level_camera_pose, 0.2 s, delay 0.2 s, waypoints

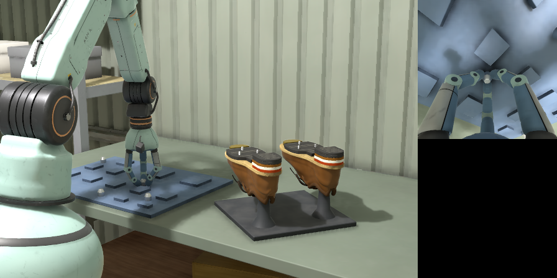R -185 490 1612, 0 100 0, -90 0 44, 13, tips 0 -15 147, 12 7 147, -13 8 147. Base. Camera 1295, 0 23 97, 100 1 0
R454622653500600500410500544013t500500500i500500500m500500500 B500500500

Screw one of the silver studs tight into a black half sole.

R454622653500600500410500544000t500508496i488493493m511493494
